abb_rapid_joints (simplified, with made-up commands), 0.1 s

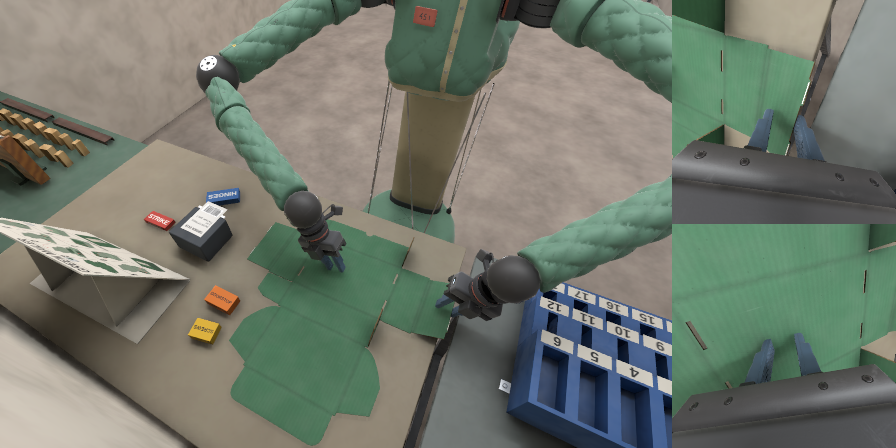R joints 70 36 -92 96 -97 59 -122, 770 -43 21, 1 37 -93, 1 93 37, 30. L joints 83 52 -108 97 101 -52 37, 774 258 40, -1 -37 -93, 1 93 -37, 30. Torso joints 747. Base. Camera 1186 188 781, -56 -30 -77, -43 90 -3
T_ROB_R: MoveAbsJ [69.5,36.3,-91.8,95.9,-97.3,58.9,-121.6], v10, fine, tool0;
T_ROB_R: g_MoveTo 30.1;
T_ROB_L: MoveAbsJ [82.7,51.7,-107.9,96.7,100.6,-52.3,37.1], v10, fine, tool0;
T_ROB_L: g_MoveTo 30.4;
Set_torso [746.6];
Set_base [0.0,0.0,0.0];

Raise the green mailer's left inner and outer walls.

T_ROB_R: MoveAbsJ [68.9,36.1,-91.8,95.4,-97.2,58.1,-122.3], v50, fine, tool0;
T_ROB_R: g_MoveTo 30.5;
T_ROB_L: MoveAbsJ [84.3,51.1,-107.6,98.1,100.2,-53.5,39.7], v150, fine, tool0;
T_ROB_L: g_MoveTo 30.0;
